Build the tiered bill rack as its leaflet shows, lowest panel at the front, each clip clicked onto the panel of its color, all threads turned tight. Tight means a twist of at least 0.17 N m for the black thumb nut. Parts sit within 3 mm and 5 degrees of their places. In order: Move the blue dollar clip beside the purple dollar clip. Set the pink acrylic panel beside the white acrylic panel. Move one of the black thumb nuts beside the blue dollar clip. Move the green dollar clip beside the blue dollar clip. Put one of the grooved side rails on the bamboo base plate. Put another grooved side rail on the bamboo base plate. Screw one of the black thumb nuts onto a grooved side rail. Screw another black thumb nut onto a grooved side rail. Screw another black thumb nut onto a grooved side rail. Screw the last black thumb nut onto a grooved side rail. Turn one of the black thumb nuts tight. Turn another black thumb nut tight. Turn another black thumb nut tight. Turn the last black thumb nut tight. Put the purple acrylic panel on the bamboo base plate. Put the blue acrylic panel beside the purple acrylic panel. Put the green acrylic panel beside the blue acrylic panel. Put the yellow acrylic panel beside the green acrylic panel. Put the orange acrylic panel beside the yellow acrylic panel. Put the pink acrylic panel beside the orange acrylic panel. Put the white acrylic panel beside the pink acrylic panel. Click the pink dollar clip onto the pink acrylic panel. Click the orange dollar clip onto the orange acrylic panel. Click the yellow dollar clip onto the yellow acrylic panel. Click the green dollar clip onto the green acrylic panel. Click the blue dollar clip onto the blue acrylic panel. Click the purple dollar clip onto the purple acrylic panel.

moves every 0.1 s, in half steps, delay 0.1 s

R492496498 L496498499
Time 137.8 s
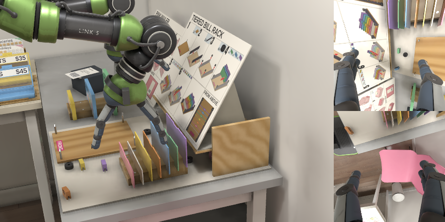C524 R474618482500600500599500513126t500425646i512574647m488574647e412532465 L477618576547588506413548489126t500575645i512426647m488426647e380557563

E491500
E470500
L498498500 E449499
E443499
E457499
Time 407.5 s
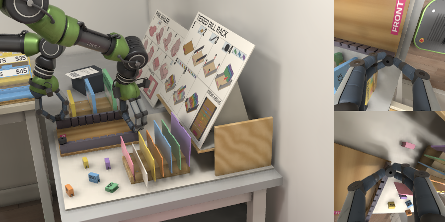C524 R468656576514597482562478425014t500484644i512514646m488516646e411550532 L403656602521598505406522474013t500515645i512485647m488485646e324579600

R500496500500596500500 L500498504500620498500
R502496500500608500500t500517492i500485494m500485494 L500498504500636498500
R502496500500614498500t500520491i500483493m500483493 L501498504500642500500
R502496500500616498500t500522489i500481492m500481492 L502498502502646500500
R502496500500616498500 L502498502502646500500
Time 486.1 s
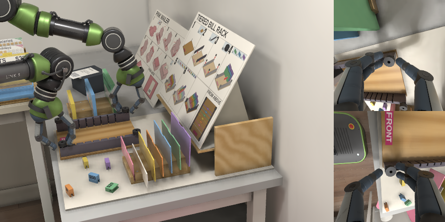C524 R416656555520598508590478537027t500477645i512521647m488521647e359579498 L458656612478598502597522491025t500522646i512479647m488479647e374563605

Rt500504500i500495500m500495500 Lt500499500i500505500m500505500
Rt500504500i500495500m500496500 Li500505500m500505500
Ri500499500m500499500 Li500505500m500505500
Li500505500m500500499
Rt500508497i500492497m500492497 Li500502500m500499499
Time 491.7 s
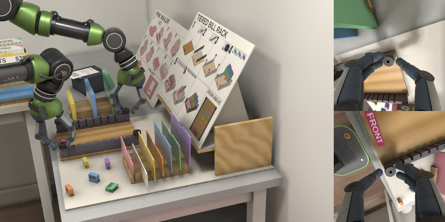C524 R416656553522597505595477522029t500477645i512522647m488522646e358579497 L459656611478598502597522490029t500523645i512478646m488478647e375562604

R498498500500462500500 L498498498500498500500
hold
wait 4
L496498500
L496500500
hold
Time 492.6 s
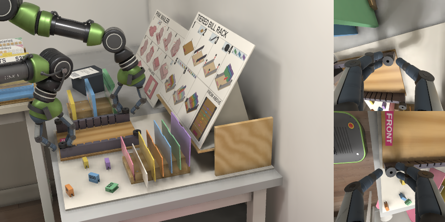C524 R416656553521597508590478537029t500477645i512522647m488522646e358579498 L459656611478598502597522491029t500523645i512478646m488478647e375562604

hold
hold
Rt500503500i500496500m500496500 Lt500497500i500504500m500504500
Rt500504500i500495500m500495500 Lt500496500m500505500
Rt500504500i500495500 Li500505500m500505500
Rt500504500i500495500m500500501 Lt500496500i500505500m500505500
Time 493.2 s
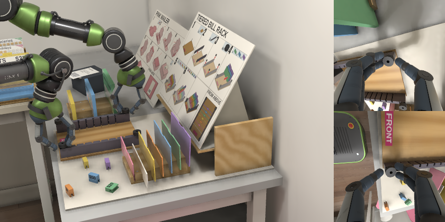C524 R416656553521597508590478537022t500480645i512518647m488520647e358579498 L459656611478597502597522491022t500520645i512481646m488481647e375562604

R498500500t500504500i500495500m500501500 Lt500496500i500505500m500505500
Rt500504501i500495500 Lt500496500i500505500m500505500
Rt500504500i500500499 Lt500496499i500503499m500504499
Rt500504498i500495498m500495498 Lt500487494i500511495m500511495
Rt500513494i500487495m500487496 Lt500478489i500518492m500518492
Rt500520489i500480492m500480493 Lt500476487i500519491m500519491
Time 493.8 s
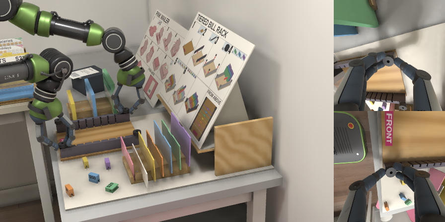C524 R416656553521597508590478537018t500484646i512517647m488520647e358579498 L459656611478598502597522491016t500518645i512484647m488485647e375562604

R498498500500506500500t500516493i500484494m500485495 L498496500500506500500t500476488i500519492m500520491
R498498502500536500500t500516493 L496496498500536500500t500478489
R498498502500574500500 L497496496500570500500
R500498504500608500500 L495496495500606500500
R500498504500630498500 L495496495500626500500
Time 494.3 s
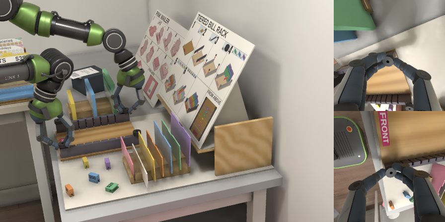C524 R416656554522597504595478520014t500485644i512514646m488518646e358579498 L459656610478597506594523473013t500515644i512485646m488485646e376562604

R499498506500640498500t500518492i500483493m500485495 L495496495500636500500
R500498504500644500500t500520490i500481492m500483493 L497496496500640498500
R500498504502644500500t500522488i500479490m500481492 L497496496498642500500
R500498502500644500500i500480491 L494496497498640500500
R500498500500644498500t500522489 L496496500498630500500
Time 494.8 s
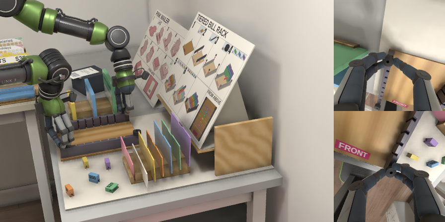C524 R417656555513597481558477422013t500486644i512514646m488517646e356579495 L458656610496597522518523404013t500515644i512485646m488485646e381558606

R500498498500642498500 L494496501500612500500
R500498498500632498500 L496494501500574500500
R500498496500614498500
R500498498500574498500
R498498498500536498500
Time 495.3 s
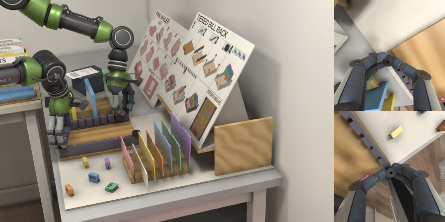C524 R417656555492597478467477409013t500486644i512514646m488517646e354579493 L458656609510598520459522412013t500516644i512485646m488486646e385555606

hold
L498496502
hold
hold
hold
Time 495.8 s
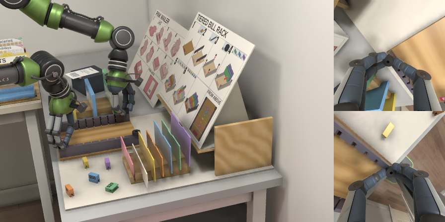C524 R417656555490597480458477412013t500485644i512514646m488517646e353579493 L458656610509598520459522412013t500516644i512485646m488486646e385554606

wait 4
Rt500518492i500483493m500485494 Lt500482492i500515494m500516493
Rt500507497i500493497m500494498 Lt500493498i500506498m500506498
Rt500499500i500501500m500501500 Lt500501500i500499500m500499500
Rt500498500i500502500m500502500 Lt500502500i500498500m500498500
R498498498t500498500i500504500m500503500 Lt500502499i500497500m500497500
Rt500497500i500504500m500504500 Lt500502500i500496500m500496500
Ri500504500
Rm500501500 Lt500501500
R498498500500498500500i500504500 L496498500500498500500
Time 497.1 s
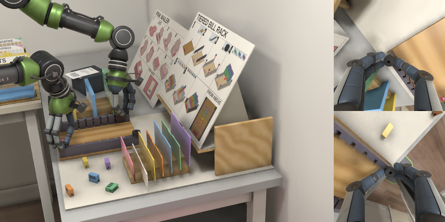C524 R417656554490597479459477412023t500480644i512519647m488522646e353579493 L458656610509597520459522412022t500520644i512481646m488481646e385554606

R496498500500468500500t500498500m500500501 L498498500500468500500
R496500500500432500500t500497501m500501500 L500498500500432500500i500498500m500497500
R494500499500394500500 L502498500500396500500t500502501
R494500501500372500500 L502498500500376500500
R492498501500360502500 L502498500500366498500
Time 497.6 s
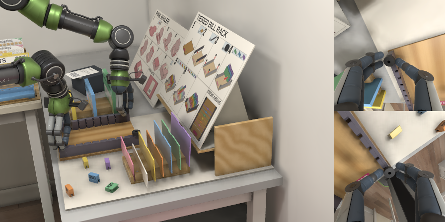C524 R417656554500597476499476403028t500477645i512522647m488522646e354579493 L458656610500597523499523403026t500522645i512479646m488478647e382557606

R494498499502356502500 L502500500500360498500
R494498497502356502500 L502498500500360498500i500499500
R495500495502356502500 L502498500500360500500t500501500
R497498496500356502500 L500498500498370500500
R497498496500358502500 L500498502498386498500
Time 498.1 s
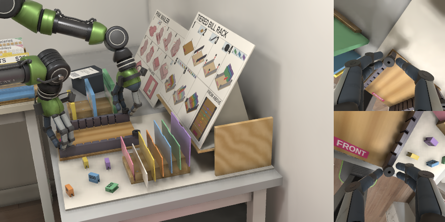C524 R416656554520597489586477454029t500477645i512522647m488523646e357579496 L459656611480597512584523451028t500523645i512478646m488478647e377561605

R497498496500368502500 L500498500500422498500
R496500498500384502500 L500498500500460498500
R498498498500422502500
R498498500500460500500
hold
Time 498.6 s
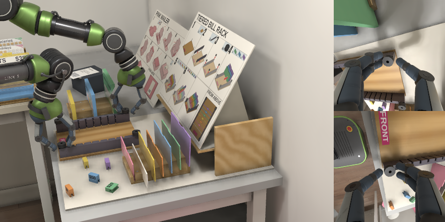C524 R416656553521598508591478534029t500477645i512522647m488523646e359579498 L459656611478598502597522491029t500524645i512478646m488478647e376562604

R498500500
hold
Rt500503500i500497500m500497500 Lt500498500i500503500m500503500
Rt500505500i500495500m500496500 Lt500496500i500504500m500505500
Rm500496500 Li500504500
Rt500505500i500495500m500496500 Lt500496500i500504500m500505500
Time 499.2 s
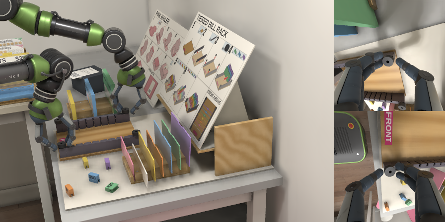C524 R416656553521597508590478537023t500480645i512520647m488520646e359579498 L459656611478598502597522491024t500521645i512480646m488480647e375562604

Rt500499500i500495500m500496500 Lt500496500i500504500m500501500
Rt500499500i500495500m500496500 Lt500496500i500504500
Ri500500499m500496500 Lt500501500i500504500
Ri500501499m500496500 Lt500497499i500502499m500504499
Rm500495500 Lt500487495i500510496m500512496
Rt500504499i500497499m500498499 Lt500478490i500517493m500519493
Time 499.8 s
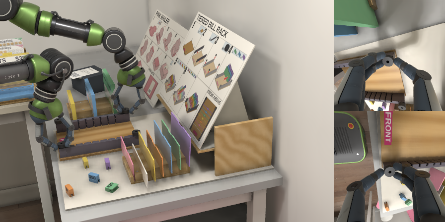C524 R416656554521597508590478537019t500480646i512517646m488515647e359579498 L459656611478597502597522491019t500519645i512483647m488481647e375562604

Rt500512495i500490497m500492496 Lt500476488i500519492m500521491
Rt500513495i500489497m500491496 Li500519492m500521491
R498498500500504500500t500514495i500489497m500489496 L498496498500504500500
R498498502500532500500t500515494i500487495m500488495 L496496498500532500500m500522491
R498498502500568500500t500516493i500486495m500487495 L495496495500568500500
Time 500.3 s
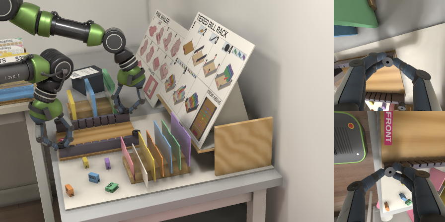C524 R416656553521598508591478535015t500483644i512515646m488513646e359579498 L459656611478597502597522489014t500515644i512485646m488483647e375562604

R500498504500604498500 L495496495500604500500
R499498506500628498500 L495496493500624500500
R501498506500640498500t500518493i500486495m500486495 L495498493500636500500
R501498506502644500500t500520491i500484493m500484493 L495496493500640500500
R503498504502644498500t500522489i500482492m500482492 L495496495500642500500
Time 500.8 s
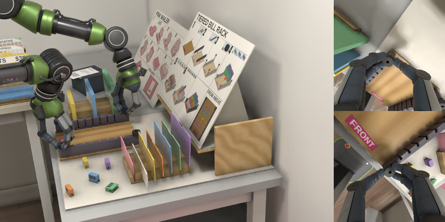C524 R416656554520597488587477456014t500483644i512514646m488513646e357579496 L458656610486597519558523422014t500515644i512485646m488483647e379560605

R503498504502644498500t500523489i500481492 L494496497498640500500
R504496502500644498500 L494496499498630500500
R502496502500642498500 L494496499498614500500
R502498502500632498500t500521491i500482492m500483492 L494496499500578500500
R500498500502616498500 L496496500500540500500
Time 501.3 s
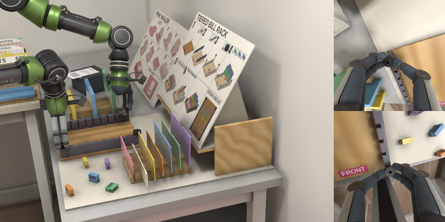C524 R417656554500597476501476403013t500483644i512514646m488513646e354579494 L458656610508597521468522408014t500515644i512486646m488483647e385555606

R500498500502580498500t500522489i500481491m500482491
Rt500518492i500484493m500485493
Rt500515494i500487494m500488495
hold
Ri500486494
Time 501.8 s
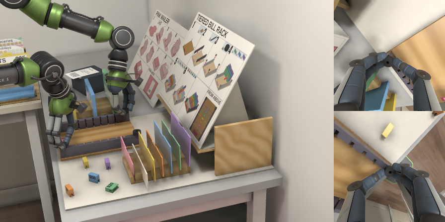C524 R417656554490597480458477412013t500483644i512514646m488513646e353579493 L458656610510598520458522412014t500515644i512486646m488483647e385554606

hold
hold
R498496500
R496496500 L498494500
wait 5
L498496500
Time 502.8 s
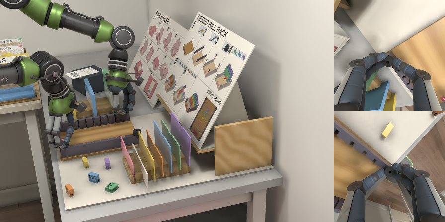C524 R417656555491597479459477412014t500483644i512514646m488513646e353579493 L458656610510598520458522412014t500515644i512486646m488483647e385554606

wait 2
Rt500509497i500491497m500493497 Lt500487495i500511496m500514495
Rt500502500i500498500m500499500 Lt500498499i500502499m500502499
Rt500499500i500501500m500501500 Lt500501500i500499500m500499500
Rt500498500i500503500m500503500 Lt500502500i500497500m500497500
Rt500497499i500504499m500504499 Lt500502500i500497500m500496500
Rm500504500 Lt500502500i500497500
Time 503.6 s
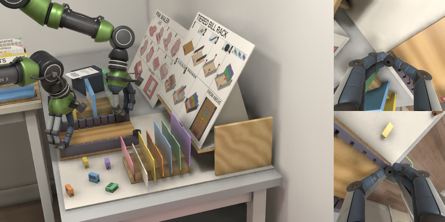C524 R417656554491597479459477412018t500480645i512516646m488514646e353579493 L458656610510597520458522412019t500519645i512484646m488482647e385554606

Rt500498500i500503500m500503500 Lt500502499m500497500
Ri500503500m500504500 Li500498500
Ri500503501m500504501 Lt500501500i500497500
Rm500504501 Lt500502501i500497500
R498498500500488500500t500499501i500502501 L498498500500488500500
R496498500500454500500m500502500 L498498500500454500500t500502501i500498500
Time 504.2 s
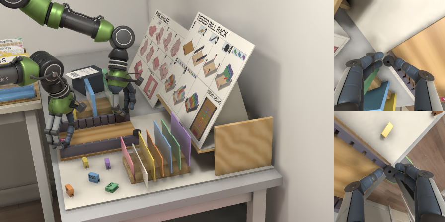C524 R417656554491597479460477411027t500477645i512521647m488521647e353579493 L458656610509597520460522411027t500522645i512479646m488478647e385554606

R494498499500416500500i500501500 L500498500500418500500
R494500499500384500500 L500498500500386500500
R494500499500368502500 L502498498500370500500
R494498499500358502500 L502498500500362500500
R494498499502356502500 L502498500500360498500
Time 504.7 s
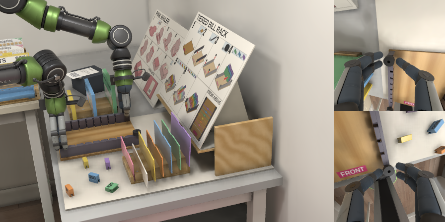C524 R416656554509597478538476410029t500476646i512522647m488522647e355579494 L459656610491597521536523410028t500523645i512478646m488478647e380559606

R494498499502356502500 L502498502500360498500
R494500497502356502500 L502498500500364498500
R497498496500356500500 L502498502498374498500
R497498496500360502500 L500498500498398498500
R497498496500372502500 L500498500500438498500
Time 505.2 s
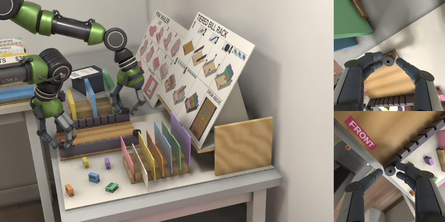C524 R416656554523597498597477492029t500476646i512522647m488522647e358579497 L459656611478597504595523480028t500523645i512478646m488478647e376562605

R498500498500398502500
R498500498500438502500
hold
R498498500500492500500
hold
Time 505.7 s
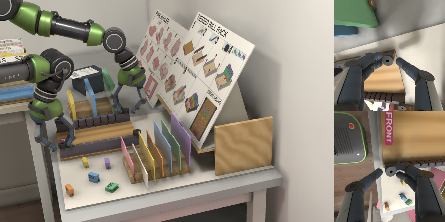C524 R416656553520598508590478537029t500476646i512522647m488522647e359579498 L459656611478597502597522491028t500523645i512478646m488478647e376562604

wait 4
R500500500
L496500500
hold
hold
hold
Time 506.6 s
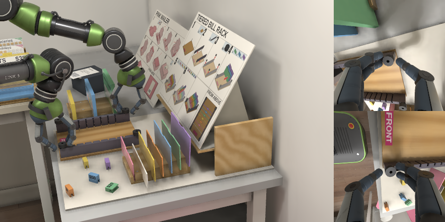C524 R416656554520598508590478537029t500476646i512522647m488522647e359579498 L459656611478597502597522491028t500523645i512478646m488478647e375562604

Rt500503500i500498500m500497500 Lt500498500i500502500m500503500
Rt500505500i500495500m500495500 Lt500496500i500504500m500505500
Rt500505500m500495500 Lm500505500
Rt500505500i500495500m500495500 Lt500496500i500504500m500505500
Rt500505500i500495500m500495500 Lt500496500i500504500m500505500
Rt500505500i500495500m500499500 Lt500496500i500504500m500505500
Rt500504499i500497499m500497499 Lt500501500i500504500m500501499
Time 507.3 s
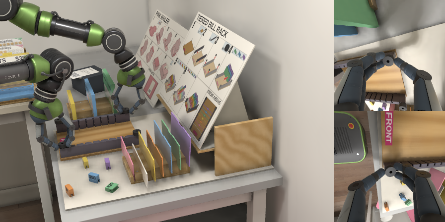C524 R416656554520598508590478537017t500483646i512517647m488518647e359579498 L459656611478597502597522491017t500518646i512483647m488484647e375562604

Rt500513494i500490496m500489496 Lt500493497i500505498m500507497
Rt500522488i500483492m500481492 Lt500483492i500512495m500514494
Rt500525487i500479491m500479491 Lt500474487i500518492m500520491
R500498500500502500500i500479491m500479491 L500496498500502500500t500476488i500518492
R498498502500530498500 L498496498500528500500m500519492
R498498504500566498500 L497496496500564500500m500520491
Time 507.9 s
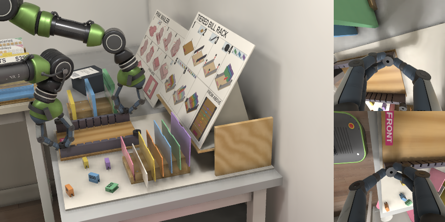C524 R416656553520598508591478536013t500486644i512516646m488516646e359579498 L459657611478597503597523490013t500515644i512485646m488486646e376562604

R498498504500602498500 L495496495500600500500
R500498504500626500500 L495496493500622500500i500518492
R501498504500638500500 L495496495498634500500
R501498504500644500500 L497496496498640500500
R501498504500644498500 L496496498498642500500
